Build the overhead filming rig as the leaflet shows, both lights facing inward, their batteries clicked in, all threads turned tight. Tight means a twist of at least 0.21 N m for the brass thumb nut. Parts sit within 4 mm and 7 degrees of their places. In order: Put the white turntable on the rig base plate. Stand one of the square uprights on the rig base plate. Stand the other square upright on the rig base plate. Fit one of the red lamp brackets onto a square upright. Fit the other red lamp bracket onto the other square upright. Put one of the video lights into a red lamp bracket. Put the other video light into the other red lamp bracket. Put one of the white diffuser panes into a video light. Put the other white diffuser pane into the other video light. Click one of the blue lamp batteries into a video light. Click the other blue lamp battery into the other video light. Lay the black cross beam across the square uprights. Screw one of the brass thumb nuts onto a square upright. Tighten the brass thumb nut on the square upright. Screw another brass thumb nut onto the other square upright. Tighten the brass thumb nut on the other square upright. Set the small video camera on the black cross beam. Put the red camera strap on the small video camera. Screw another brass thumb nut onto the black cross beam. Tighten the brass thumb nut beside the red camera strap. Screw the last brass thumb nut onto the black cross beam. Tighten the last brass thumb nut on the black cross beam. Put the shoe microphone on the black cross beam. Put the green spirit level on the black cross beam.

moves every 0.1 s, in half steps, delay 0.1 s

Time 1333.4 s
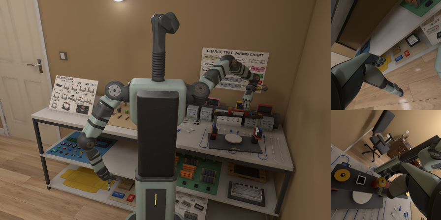C524 R634644598500600500443500418030t508519604i521561605m506562605r492534549e589568587 L412772557500600500503500400081t513510603i518411604m503410605r489410602e401660511

Rr500500504
Rr500500503
Ri500499500
R499490499t501500500
R499476499t501506499i500496499m500497499
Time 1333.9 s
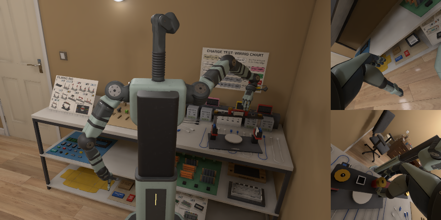C524 R634644598500600500443500418030t512518604i520560605m505561605r492534555e589568587 L412772557500600500503500400081t513510603i518411604m503410605r489410602e401660511

R499458499t501501501i500499500m500498500
R498446496t501503500i500498500m500498500
R498446496t501510498i499495499m500495499r500500498
R497456497t500499500i500501500m500501500r500500501
R499472499m500502501
